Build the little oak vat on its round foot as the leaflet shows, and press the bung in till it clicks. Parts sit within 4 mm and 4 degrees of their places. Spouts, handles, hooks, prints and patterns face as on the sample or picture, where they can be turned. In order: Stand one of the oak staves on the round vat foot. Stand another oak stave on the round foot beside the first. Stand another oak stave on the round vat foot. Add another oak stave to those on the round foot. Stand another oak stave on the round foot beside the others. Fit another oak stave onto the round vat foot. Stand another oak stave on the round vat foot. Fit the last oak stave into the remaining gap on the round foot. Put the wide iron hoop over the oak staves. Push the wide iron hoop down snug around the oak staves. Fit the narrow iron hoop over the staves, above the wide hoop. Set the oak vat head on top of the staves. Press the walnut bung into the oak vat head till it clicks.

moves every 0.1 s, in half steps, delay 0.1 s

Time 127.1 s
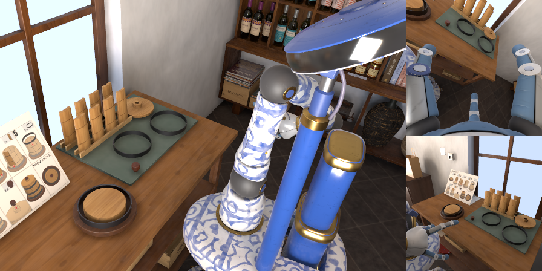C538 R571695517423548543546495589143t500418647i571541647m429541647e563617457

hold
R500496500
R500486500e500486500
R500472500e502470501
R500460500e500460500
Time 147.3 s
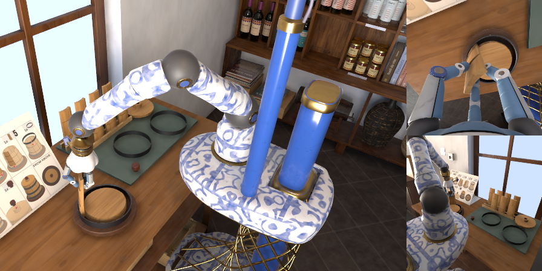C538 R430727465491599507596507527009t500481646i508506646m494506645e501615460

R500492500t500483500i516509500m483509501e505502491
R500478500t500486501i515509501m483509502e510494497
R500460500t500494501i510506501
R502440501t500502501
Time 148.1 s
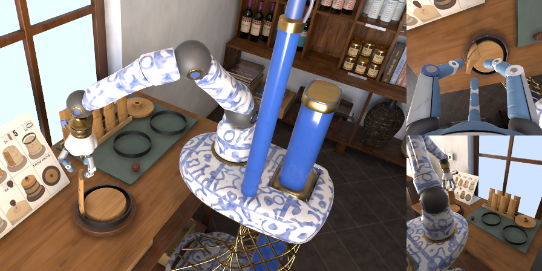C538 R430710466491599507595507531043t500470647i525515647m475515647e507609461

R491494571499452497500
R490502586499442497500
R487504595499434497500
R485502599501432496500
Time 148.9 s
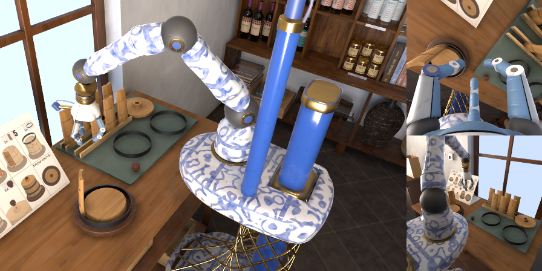C538 R425710501493600499540504591043t500471647i525515647m475515647e498605488

R486504597501430498500
R486504597503430499500
R487502595503432497500
R487504595503432497500
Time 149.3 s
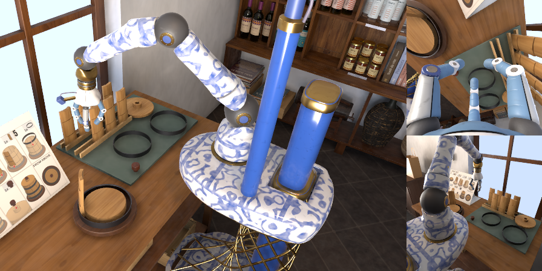C538 R421711525497600497483503599043t500471647i525515647m475515647e492608502

R486504597503432499500
R486504597503432499500
R487504593504432499500
R488504591504436499500
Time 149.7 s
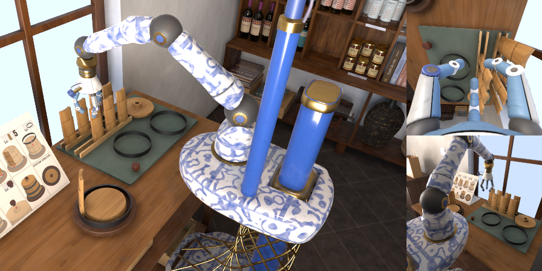C538 R419711543500600497442502582043t500471647i525515647m475515647e487615516

R490506581504444499500
R491516567502460501500
R493524549502476501500
R497518526
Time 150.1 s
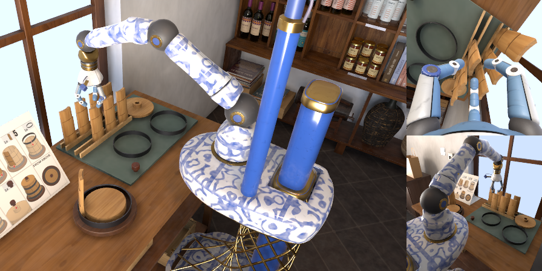C538 R416714562501600499414501550043t500471647i525515647m475515647e485623527

R498508510
R499502502
hold
hold
hold
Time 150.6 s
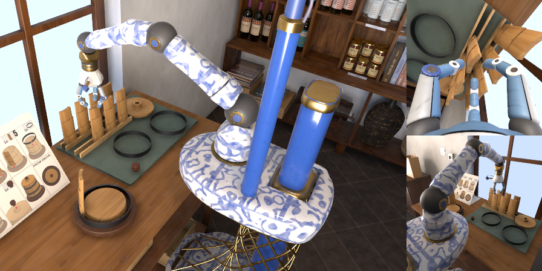C538 R416716564500600500412500548043t500471647i525515647m475515647e484626530

R500500500
R498504499t500505500i495497500m504497500
R499508497498500499500
R499516497t500505500m504497500
R501524498t500505500i495497500m505498500
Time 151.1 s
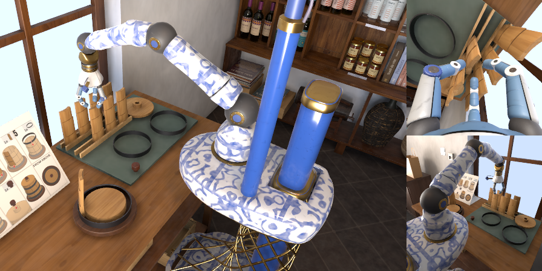C538 R415717564501600500412501548037t500474647i522513647m477513647e483627530

R501528498t500505500i495497500m505498500
R500528500t500505500i495497500m505498500
R502520501t500505500i495497500m505497500
R503510499t500505500i495497500m504497500
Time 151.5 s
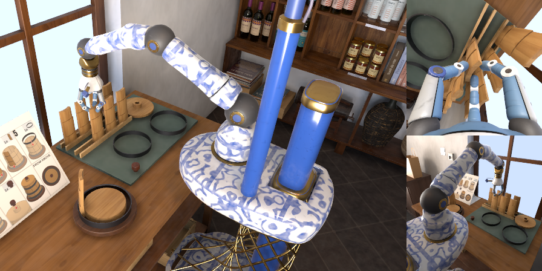C538 R415723564501600499412501548025t500480647i517510647m482511647e482629530

R503504499t500505500i495497500m504497500
R503502499t500500499i495497500m505497500
Rt500499499i495496499m505497499
Ri494496499m505496499
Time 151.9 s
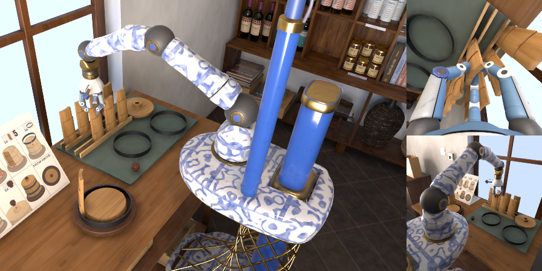C538 R416724564501600499412501548016t500483647i512508647m486509647e482629530

Ri495496499m505496499
Ri495497500m504497500
Ri495497500m504497500
Rt500501500i500499499m504497500
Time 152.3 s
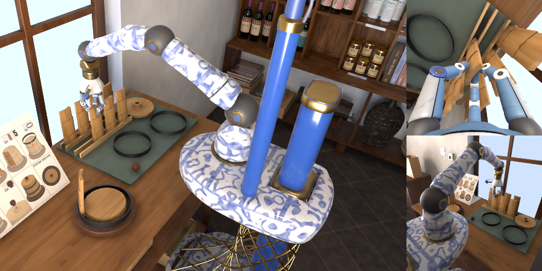C538 R416724564501600499412501548010t500481646i508505647m491506647e482629530

Rt500506498i491494494m508495495
R500488500t500520490i475485480m524486481
R500470500t500531480i463479463m535480463
R503450499499498502500t500534476i461478456m537479458
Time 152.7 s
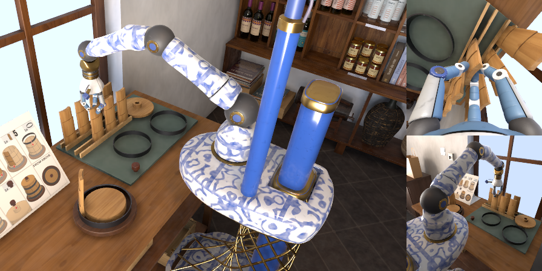C538 R416724564501600499412501548005t500482646i506503646m494503646e482629530

R505434493499492502500t500533477i462478457m537479459
R511440483500482500500
R517460470501468498500
R526482458501452498500
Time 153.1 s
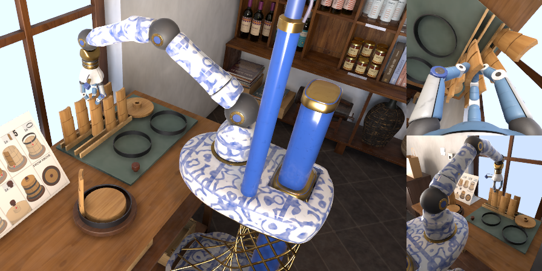C538 R417711562500600499409500542003t500484645i504503646m495503645e486622528

R533492446499438497500
R537498439499434497500
R537500439501432498500
R537500439501430498500
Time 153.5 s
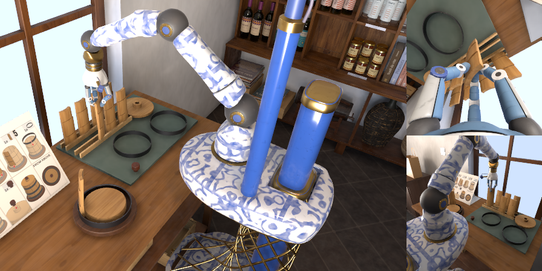C538 R423709553501600500400501507003t500484645i504503646m495503645e492613525

R540498438499430497500
R540500438499432497500
R538500437498432499500
R537500439498432499500
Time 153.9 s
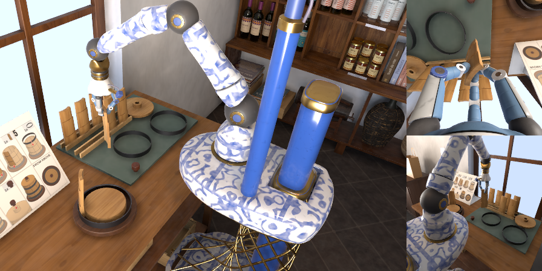C538 R431709539501600501410501456003t500484645i504503646m495503645e499605521

R537498439501430498500
R535498438501430498500
R535500438501430498500
R530500441501432498500
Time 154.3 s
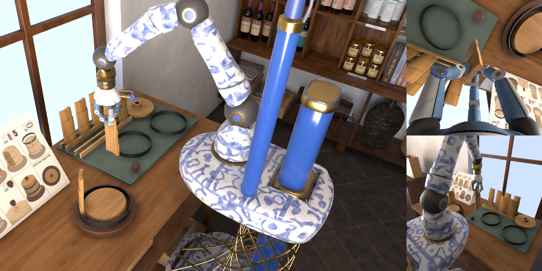C538 R439709526501600501445502417003t500484645i504503646m495503645e506599518

R521500437500432500500
R511500436500432500500
R502502437501430498500
R492502440501432498500
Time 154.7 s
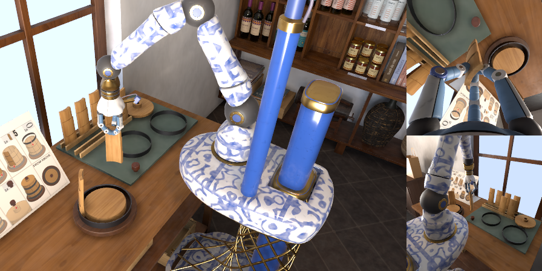C538 R445710513500600503493503400003t500484645i504503646m495503645e509597516

R484502439498432499500
R476502438498432499500
R469504440500432500500
R464504440499434502500
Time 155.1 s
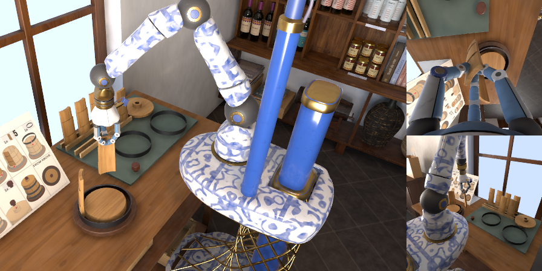C538 R442710497500600502550502413003t500484645i504503646m495503645e505599515

R467504443499438502500
R472504449499448502500
R476504455500464500500
R482504468500480500500
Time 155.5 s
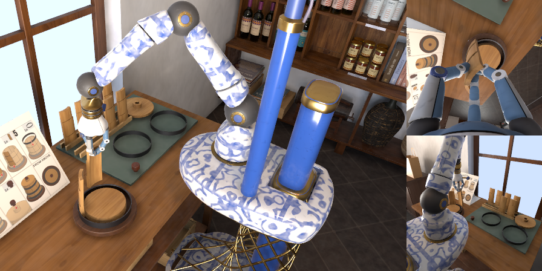C538 R435711485498600502583502445003t500484645i504503646m495503645e498604514

R491502484499492502500
R498500495
hold
hold
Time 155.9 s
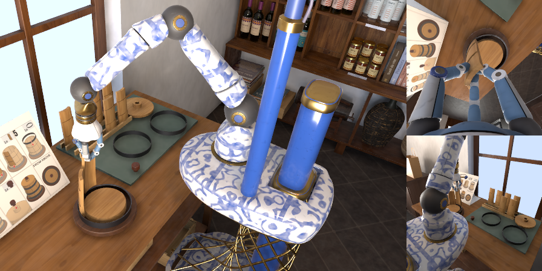C538 R433712480498600501588503453003t500484645i504503646m495503645e495606512

R500500500
hold
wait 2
R498508489503502499500
R495518479503502497500
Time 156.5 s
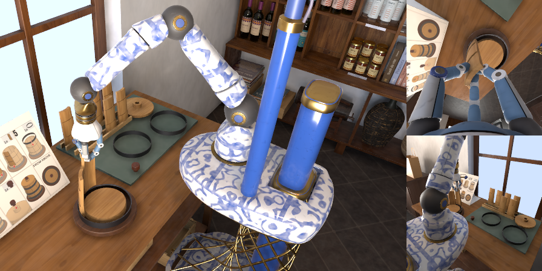C538 R432712480498600502588503452003t500484645i504503646m495503645e495606512

R495526483503502499500
R498530493
R500526500
R500524500
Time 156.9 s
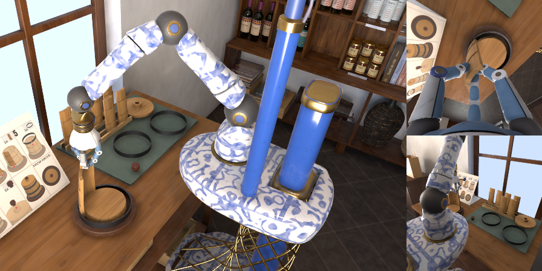C538 R432718477499600503587503451003t500484645i504503646m495503645e491610510

R500520500
R501518498
R501510498
hold
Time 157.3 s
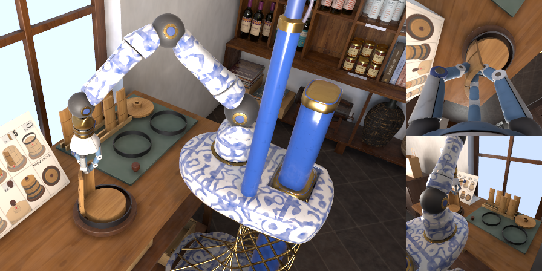C538 R432722477499600503587503452003t500484645i504503646m495503645e489612509

hold
R500504500501500498500t500531479i463478459m536479461
R500502500t500523486i473484474m526485475
Rt500503497i498498494m501499494
Rt500489501i518510500m482510501
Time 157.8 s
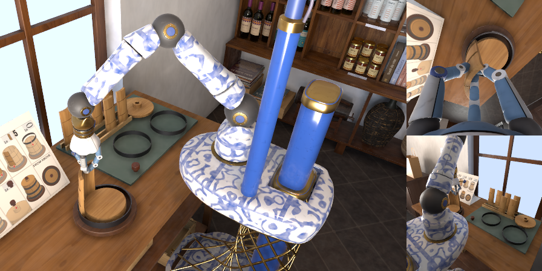C538 R432722477499600504587503452003t500483645i505503646m495503645e489612509

R500500500t500486502i521511502m480511502
R500496500t500486502i520510503
Rt500493501
R500492500t500499500i504502500
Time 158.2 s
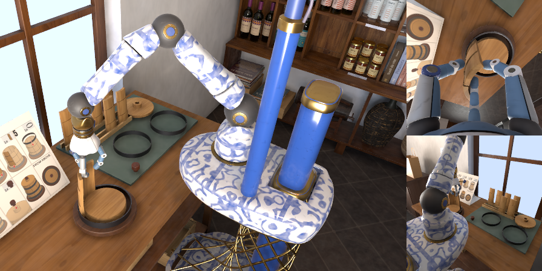C538 R432722477499600504587502452041t500470647i524514647m477514646e489612509

R500478500
R502460501
R502444505500504500500t500501500
R500440511500510500500
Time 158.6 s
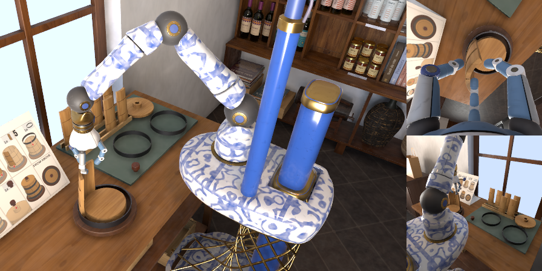C538 R432717477499600504587502452044t500470647i526515646m475515647e491610509

R499456527500524500500
R497480544498538499500
R495496560498552499500
R497502573500564500500
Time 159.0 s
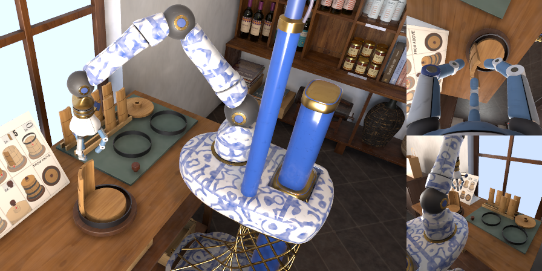C538 R431708484500600503574502433043t500470646i526515646m475515647e496605511

R497502578500568500500
R497502580500570500500
R494502581500570500500
R495502579500570500500
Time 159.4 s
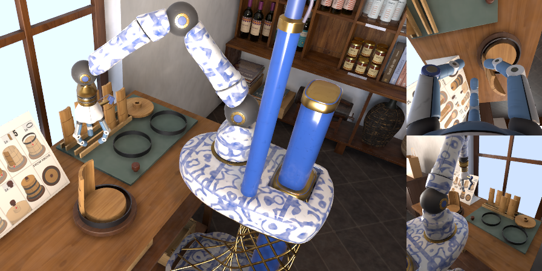C538 R431709499501600502538502407043t500470646i526515646m475515647e498604515

R497504578500568500500
R497504578499568502500
R495502579499568502500
R497502580500568500500
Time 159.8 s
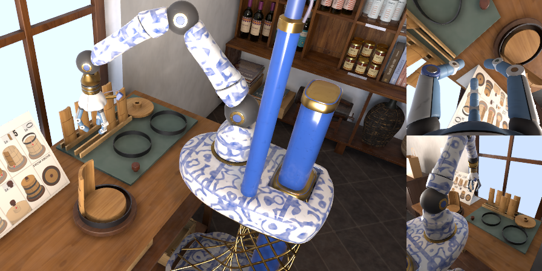C538 R429710516502600501486501401043t500470646i526515646m475515647e498605519

R497502580500570500500
R497502580500570500500
R495502579501568503500
R495502579501570503500
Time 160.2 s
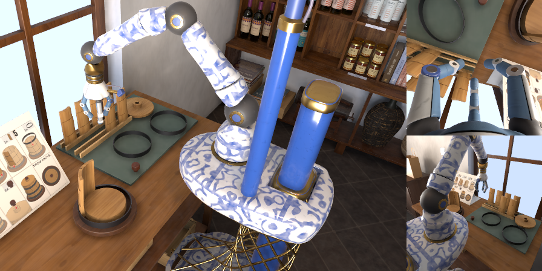C538 R428710533502600500438501422043t500470646i526515646m475515647e497607523

R497502578500568500500
R497504578500568500500
R495504577502568501500
R497502578502568501500
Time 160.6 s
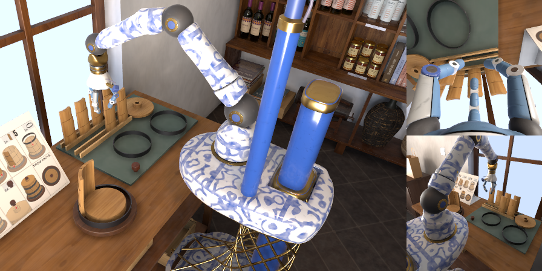C538 R427711553501600499405501470043t500470646i526515646m475515647e495611528

R497502580501570503500
R495502579501570503500
R495504573502564501500
R497506567502556501500
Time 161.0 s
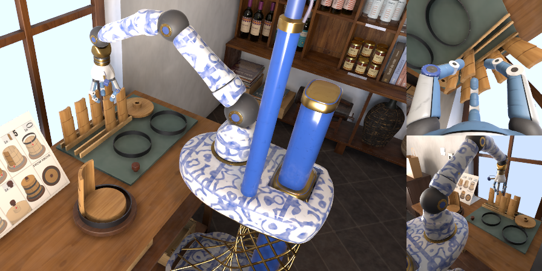C538 R426711570501600499402501522043t500470646i526515646m475515647e492617533

R498516557502540501500
R498522546502526501500
R499518527
R500508511499502502500
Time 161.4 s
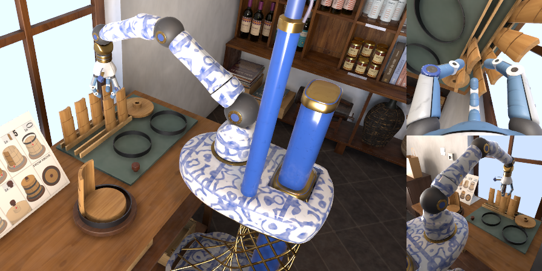C538 R425715581501600500412501547043t500470646i526515646m475515647e489625538

R501502503499500502500
hold
R498500499
hold
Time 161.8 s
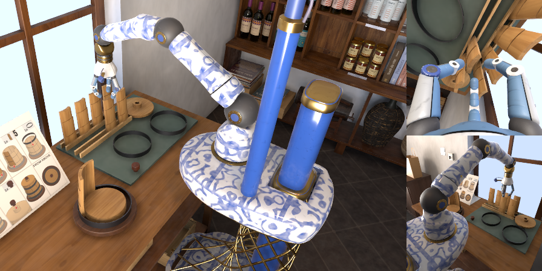C538 R425716582500600500412500548043t500470646i526515646m475515647e489626539

hold
R498506499t500503500i498499500m502498500
R498512499t500505500i496498500m504497500
R498522499
R500530500t500505500i496498500m505498500
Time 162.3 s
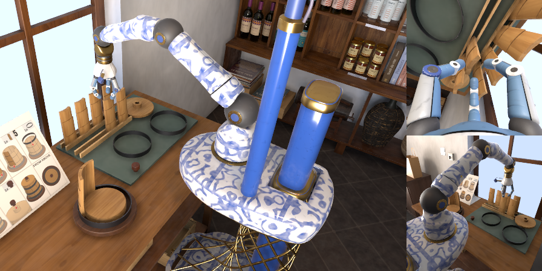C538 R425717582500600500412500548039t500473646i524514646m476514647e488627539

R500528500t500505500i496498500m505498500
R501524498t500505500i496498500m505498500
R503514499t500505500i496498500m505497500
R503508499t500505500i496498500m505497500
